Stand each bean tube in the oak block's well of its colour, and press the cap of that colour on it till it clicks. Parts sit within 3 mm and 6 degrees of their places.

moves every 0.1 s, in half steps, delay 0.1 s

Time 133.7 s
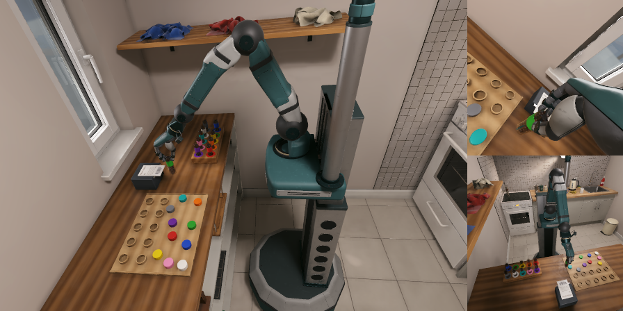C538 R413667464499600499401499516020t515529624i521564626m504564625e505553453

R543488608502526499500
R545486607500526500500
R546486609502526499500
R546486609502526499500
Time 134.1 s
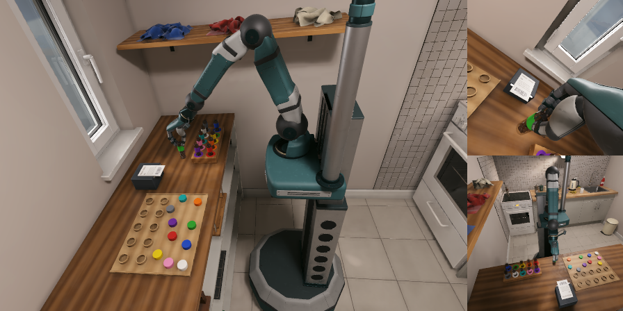C538 R422664486499600499406499534020t515529624i521564626m504564625e512551458

R546488609501526497500
R545488607501526497500
R546486609502526499500
R546486609502524499500
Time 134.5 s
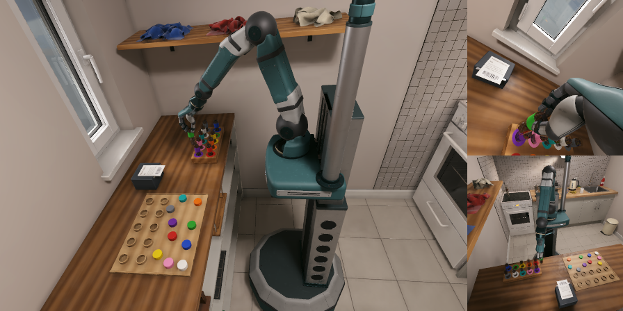C538 R432661508500600499414500552020t515529624i521564626m504564625e515550462

R546486609502524499500
R547488608500524500500
R547490608500524500500
R547496606502522499500
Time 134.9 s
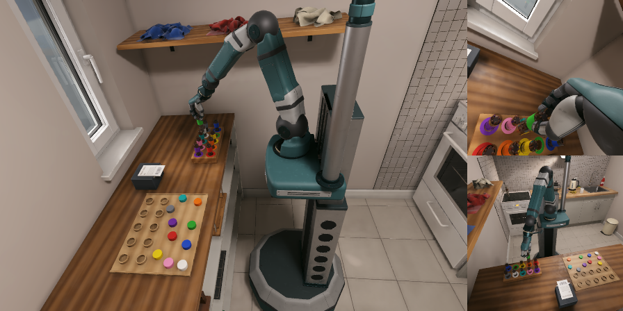C538 R441658530500600500426500567020t515529624i521564626m504564625e517551468

R545510603502520499500
R540528594502518499500
R531554572500514500500
R520572546500508500500
